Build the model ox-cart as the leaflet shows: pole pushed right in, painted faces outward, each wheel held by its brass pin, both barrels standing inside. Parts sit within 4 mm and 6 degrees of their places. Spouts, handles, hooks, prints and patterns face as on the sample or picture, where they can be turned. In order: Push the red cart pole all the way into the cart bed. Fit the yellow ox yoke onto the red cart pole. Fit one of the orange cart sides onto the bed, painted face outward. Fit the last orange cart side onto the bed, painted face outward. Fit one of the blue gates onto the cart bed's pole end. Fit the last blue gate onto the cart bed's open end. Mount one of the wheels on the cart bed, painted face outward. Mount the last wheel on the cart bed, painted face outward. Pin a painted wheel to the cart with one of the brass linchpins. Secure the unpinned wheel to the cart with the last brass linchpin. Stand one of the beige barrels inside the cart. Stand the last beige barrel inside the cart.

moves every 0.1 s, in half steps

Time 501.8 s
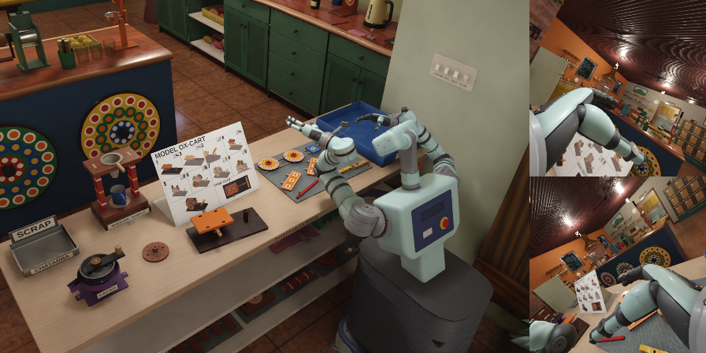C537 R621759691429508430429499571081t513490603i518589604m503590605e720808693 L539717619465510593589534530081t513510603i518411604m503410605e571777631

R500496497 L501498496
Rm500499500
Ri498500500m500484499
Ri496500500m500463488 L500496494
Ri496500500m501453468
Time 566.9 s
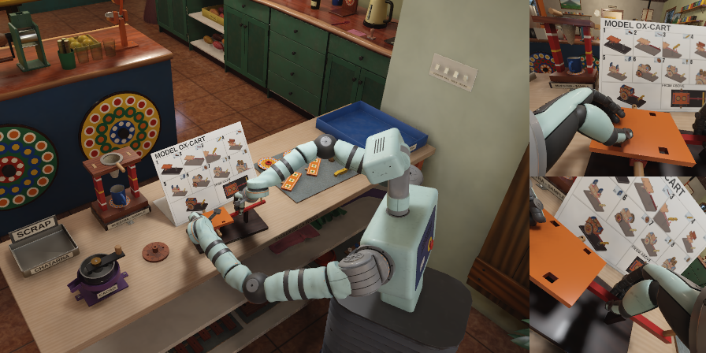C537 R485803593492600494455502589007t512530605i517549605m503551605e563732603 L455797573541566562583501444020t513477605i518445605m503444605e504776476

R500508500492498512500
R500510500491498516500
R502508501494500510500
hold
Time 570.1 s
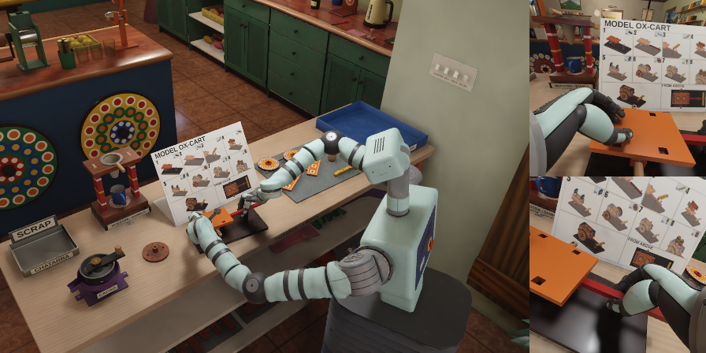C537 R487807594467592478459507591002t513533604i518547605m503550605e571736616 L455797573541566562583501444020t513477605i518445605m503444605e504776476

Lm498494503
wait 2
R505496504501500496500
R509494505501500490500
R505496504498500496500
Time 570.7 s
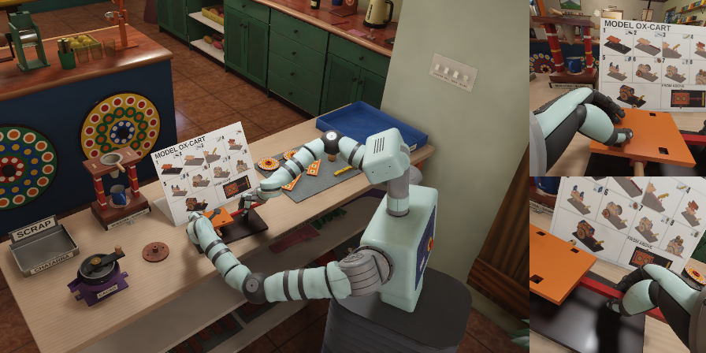C537 R488807594470593478459508591002t513534604i518547605m503550605e571735616 L455797573541566563583501444020t513477605i518445605m503445605e504776476

R503500503496500505500 Lm499493503
R504500501496504507500
R504502501497506503500t500503499i500497499m500499500
R503502500497502503500t500504499 Lm498493502
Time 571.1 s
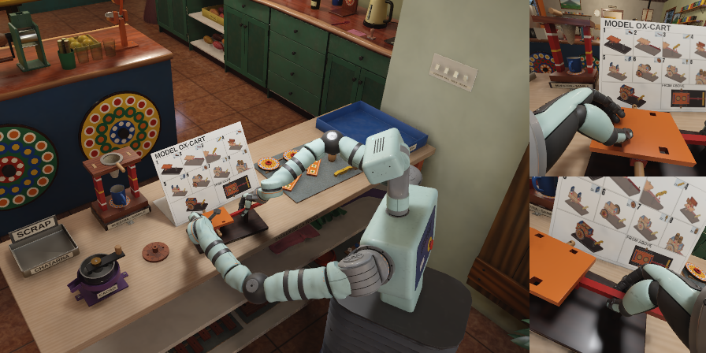C537 R488807594467591477460509591002t513534604i518547605m504550605e571736617 L455797573541566562583501444020t513477605i518445605m504445605e504776476

R503504500496500507500i500496499m500498499
R502508501492500512500
R502510501490498515500
R502508501494498510500t500504499i500498499m500499500
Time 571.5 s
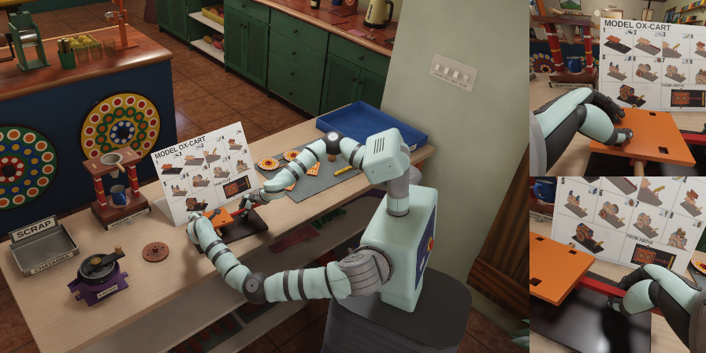C537 R488808594461588473459510591000t513535604i518545605m504549604e574739620 L455797573541566562583501444021t513477605i518445605m504444605e504776476

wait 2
Rt501503499
R500498500
Rt501499500i500501500m500502500
Rt500491501i500507501m500506501 Lm498493503
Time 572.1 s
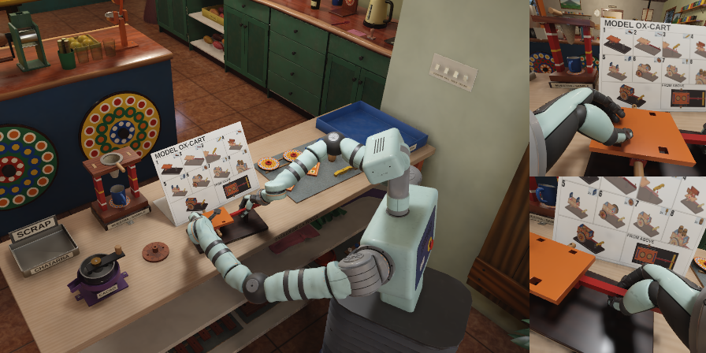C537 R488809594459586471458510590000t513537603i518546605m504549605e574739620 L455797573541566562583501444021t513477605i518445605m504444605e504776476

Rt500486501i500511501m500508501
Rt500487501i500510501
hold
Rt500496500
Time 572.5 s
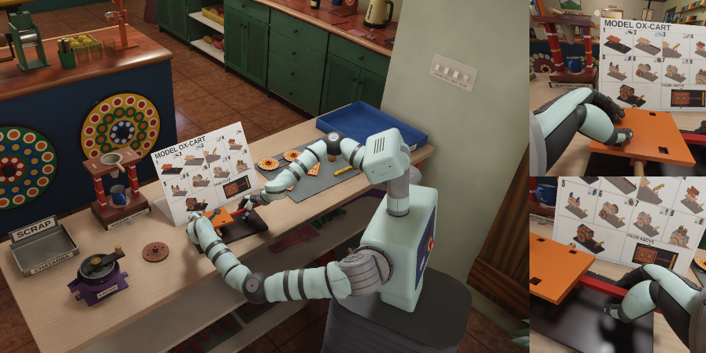C537 R488809594459586471458510590019t513524604i518556606m504556605e574739620 L455797573541566562583501444021t513477605i518445605m504444605e504776476

Lm497494504
hold
hold
hold
R498496499503500497500
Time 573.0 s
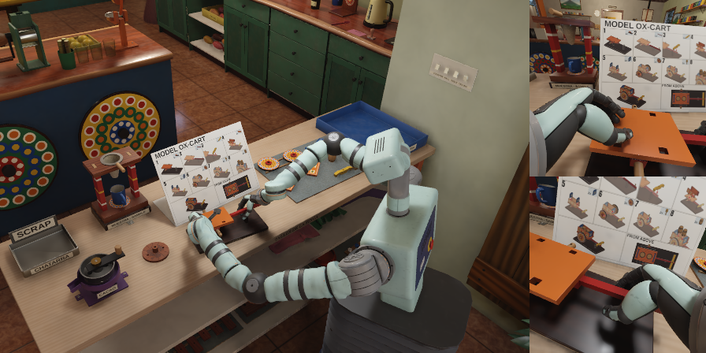C537 R488809594459586471458510590022t513522604i518557606m504557606e574739620 L455797573541566563583501444020t513477605i518445605m503445606e504776476

R494494498506498492500
R493492496510496488500
R492492494513496485500 Lm498493502
R491490495514496483500
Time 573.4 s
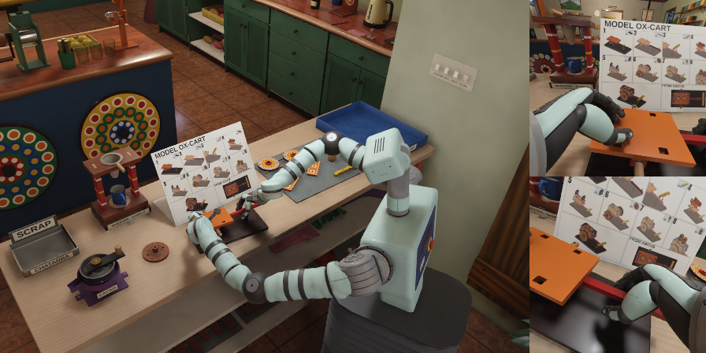C537 R487808594465590476457508590022t513522604i518557606m504557606e571736616 L455797573541566563583501444020t513477605i518445605m503445606e504776476

R491490495514496483500
R491490495514496483500
R491490495513496485500
R493490496513496485500
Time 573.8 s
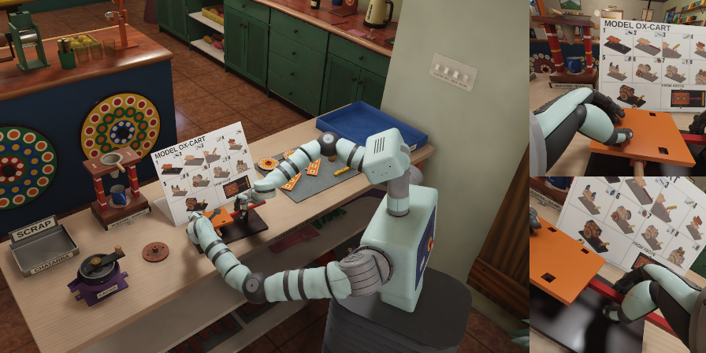C537 R485806593479597486455503589022t513522604i518557606m504557606e566733609 L455797573541566562583501444020t513477605i518445605m503444605e504776476

R494490498514496483500 Lm499493503
R494492498514496483500
R494492498513496485500
R496494499512498486500
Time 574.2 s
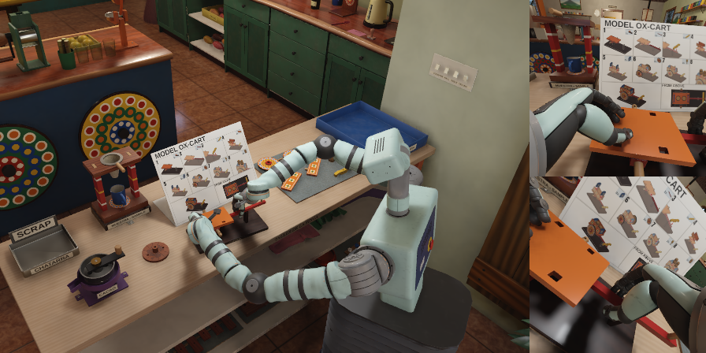C537 R484804592492600496452500588022t513522604i518557606m504557606e562732602 L455797573541566562583501444020t513477605i518445605m504444605e504776476

R496492499510498488500
R498494499506498492500
R500498500504498495500
hold
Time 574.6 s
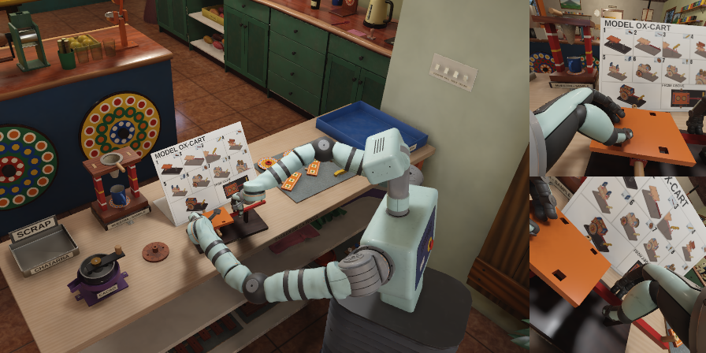C537 R484804592498600501451498587022t513522604i518557606m504557606e560731598 L455797573541566562583501444020t513477605i518445605m504444605e504776476

hold
R503484503
R506472505t500503500i500496500m500497500 Lm497493503
R509472505t500505500i500493500m500494500 Lm497493502
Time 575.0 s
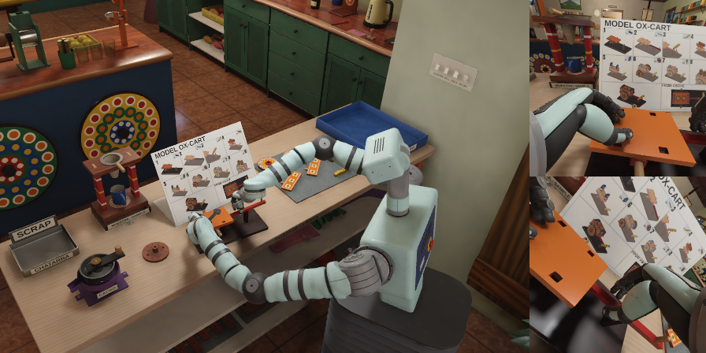C537 R484801593499600501451498587022t513522604i518556606m504556606e561729598 L455797573541566562583501444020t513477605i518445605m504444605e504776476

R513480506t500505500
R519488508t500504500i500493499m500494499
R523492509t500504500i500493499m500494499
R519494508t500504500i500494500m500495500
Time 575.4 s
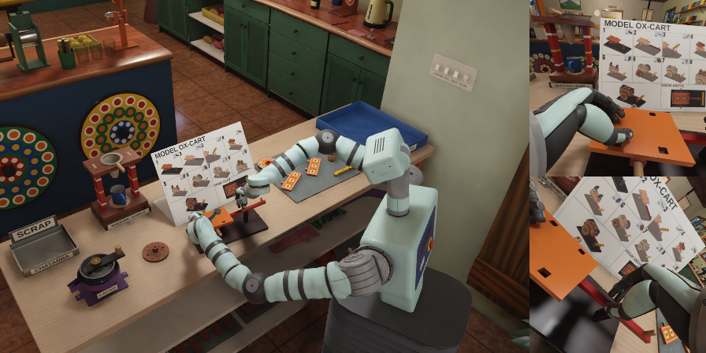C537 R487798594498600501451498587010t513527604i518549605m504550605e564725602 L455797573541566562583501444021t513477605i518445605m503444605e504776476

R513496506t500504500i500495500m500496500
R507498504t500504500i500496500m500496500
Rt500504500m500496500
Rt500504500 Lm498494503
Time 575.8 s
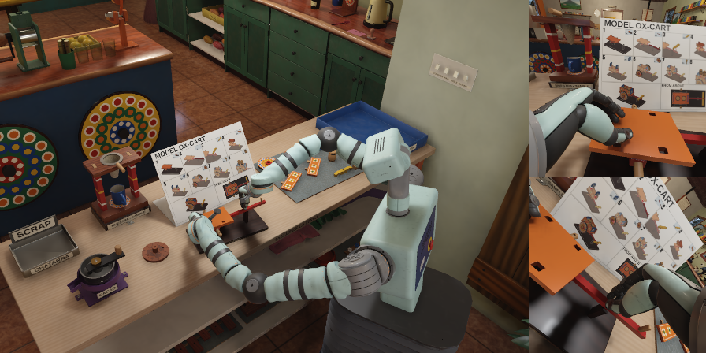C537 R490797595498600501451498587000t513532604i518543606m504544605e565724603 L455797573541566562583501444021t513477605i518445605m503444605e504776476

Rt500505500
Rt500504499i499496499
Rt501512495i499491496m500496498
hold
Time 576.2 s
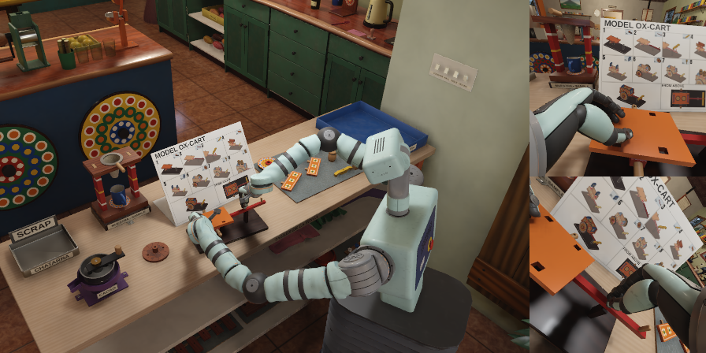C537 R490797595499600501451498587000t513535604i518542605m504542605e565724603 L455797573541566562583501444020t513477605i518445605m503444605e504776476

Rt500504499i499497499m500498500
Lm499494504
R500506500t501502499i499497499m500499500
R500514500i500497499
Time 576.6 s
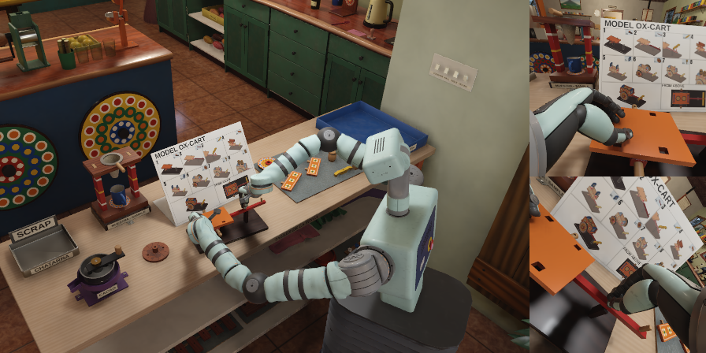C537 R490798595499600501451498587000t512535604i518542606m504541605e564725603 L455797573541566562583501444020t513477605i518445605m504444606e504776476

R502512501t501502499i500498499m500500499 Lm498493503
R502508501t501504499i500498499m500500499
hold
Lm498493502
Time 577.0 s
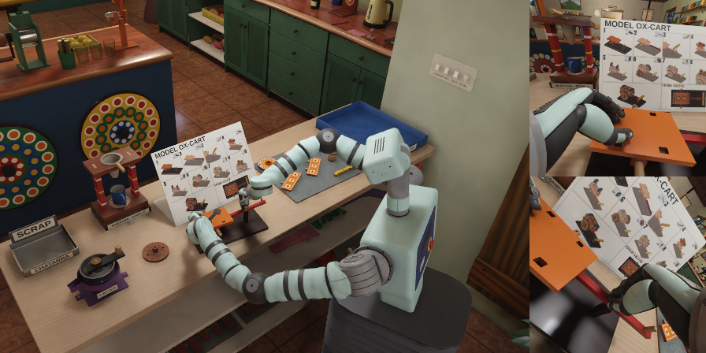C537 R490800595499600501451498587000t512534604i518540605m504540604e564726603 L455797573541566562583501444020t513477605i518445605m504444606e504776476

R501502498
R501504498
R501506498t500504499
R500508500t500504498m500500501
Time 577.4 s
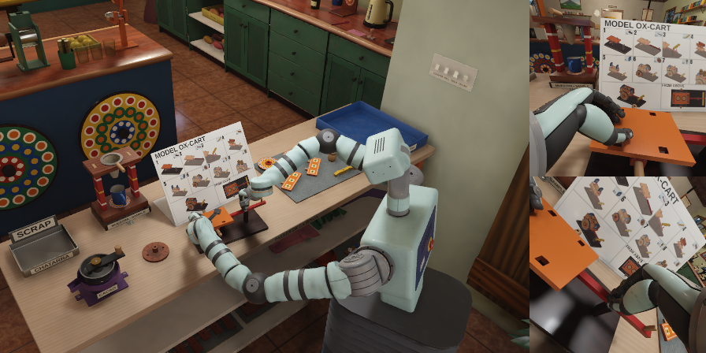C537 R490801594499600501451498587000t512534605i518540605m504540604e564726603 L455797573541566562583501444021t513477605i518445605m504444605e504776476

R499508502
R497508503i500501500
Ri500501500 Lm497494502
hold
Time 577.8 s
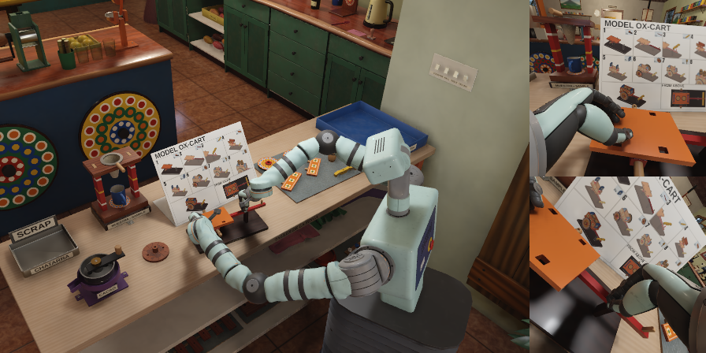C537 R490802595499600501451498587000t512533604i518539604m504539604e564727603 L455797573541566562583501444021t513477605i518445605m503444605e504776476

hold
Rt501504498
R500498500
R500492500t500504499
R497488500499500502500t500502500i501503501m500502501
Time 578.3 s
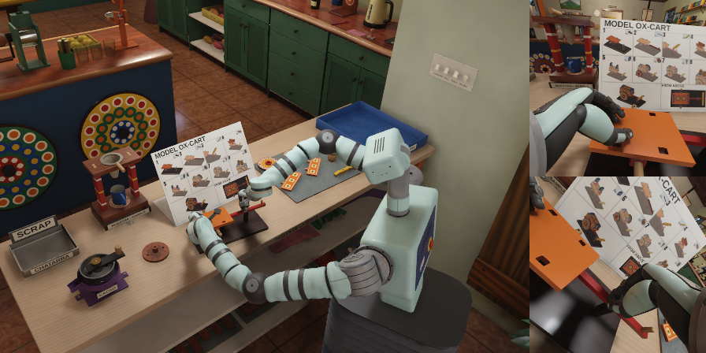C537 R490801594499600501451498587000t512533604i518540605m504540605e564727603 L455797573541566562583501444020t513477605i518445605m503444605e504776476

R493490499496500505500t500496500i502510502m500508501 Lm498494503
R488496498495500506500t500489500i501513501m500516502
R484498497495500506500t500487500i501518501m500513500
R485498495495500506500i500514499m500510499
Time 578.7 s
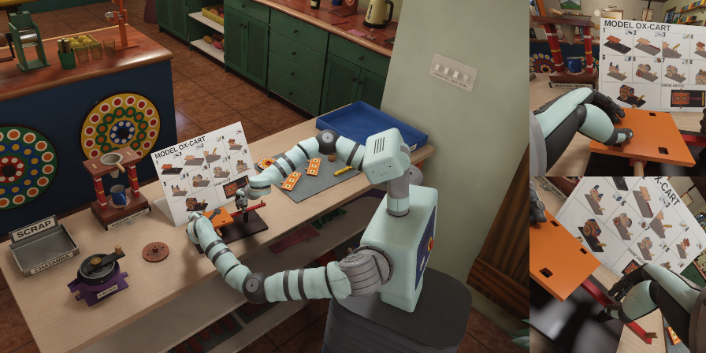C537 R486800594494600498451499587018t511523604i519554606m503554606e564727603 L455797573541566562583501444020t513477605i518445605m503444605e504776476

R490498497496500505500t501495500i499508499
R493498499497500503500t501499500
Lm499494503
R500502500
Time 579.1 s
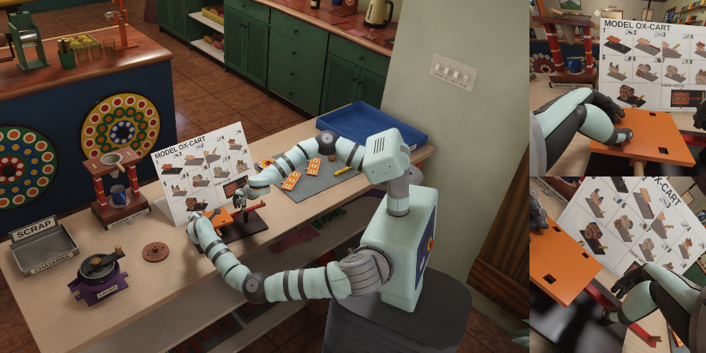C537 R485800593492600496451500587025t512520604i518558605m503557605e564728603 L455797573541566562583501444020t513477605i518445605m503444605e504776476

R500508500i500499500
R502514501t501501501m500500501
R502518501
R500516500 Lm498494503
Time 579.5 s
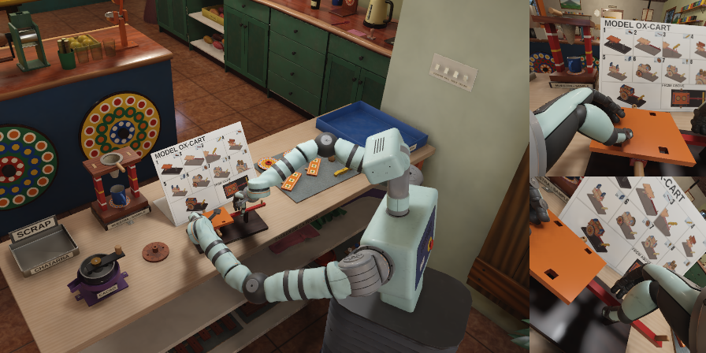C537 R485803593492600496451500587024t513521605i518557605m503557606e563730603 L455797573541566562583501444020t513477605i518445605m504444605e504776476

R500510500t500501500
R502504501
hold
hold
R500500500t500503500i500497500m500496500
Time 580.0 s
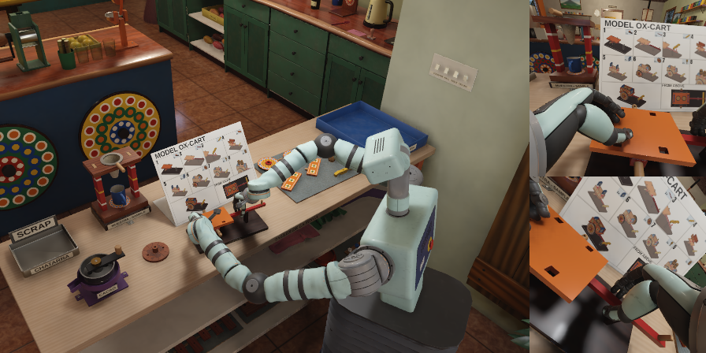C537 R485804593492600496451500587023t513522605i518557605m503557606e563731603 L455797573541566562583501444020t513477605i518445605m504444605e504776476

Rt500506500i500495500m500494500
Ri500495500m500494500
Rt500505500i500495500m500494500
Rt500505500i500495500m500494500 Lm497494503
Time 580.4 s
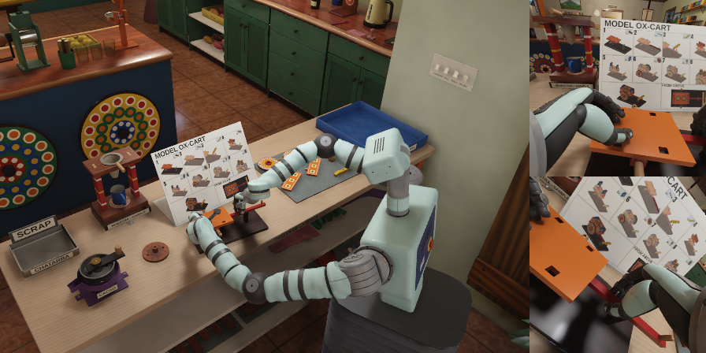C537 R485805593492600496451500587012t513527605i518552605m503551606e563731603 L455797573541566562583501444020t513477605i518445605m504444605e504776476

Rt500505500i500495500m500499499
Rt500502500i500494500
Rt500504498i499497499m500496498
Rt501510496i499495497m500494498
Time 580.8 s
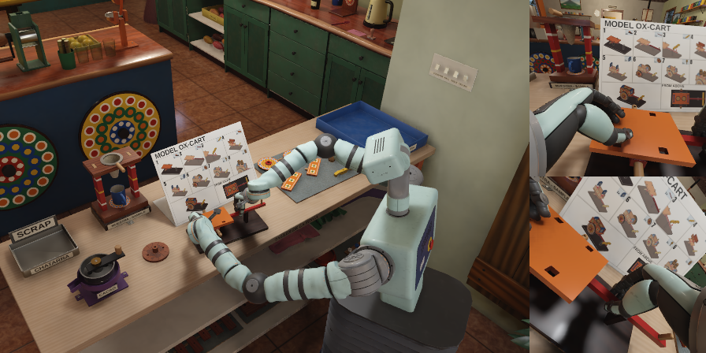C537 R485805593492600496451500587009t513529605i518549606m503550605e563731603 L455797573541566562583501444020t513477605i518445605m503444605e504776476

Rt501515495i499492496m500493498
Rt501514495
Ri500492497
hold
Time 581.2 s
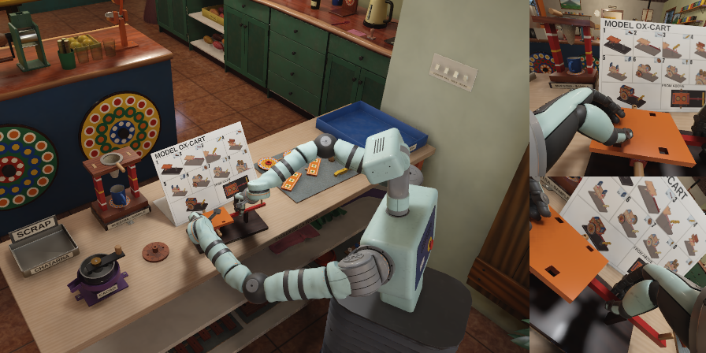C537 R485805593492600496451500587006t513530604i518549605m503549606e563731603 L455797573541566563583501444020t513477605i518445605m503445605e504776476

hold
R494498495t501517494i499489496m501492497 Lm498493503
R485498490502500501500t502518493 Lm498493502
R478498486502500504500i499488496
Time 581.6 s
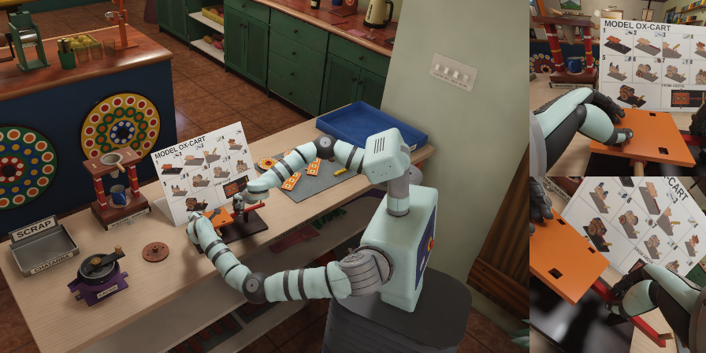C537 R484805592492600497451499587006t512531604i518549605m503549606e562732601 L455797573541567562583501444020t513477605i518445605m503444605e504776476

R476498485502500504500i499488495 Lm499493502
R478498486503500503500
R481500489
R488498492
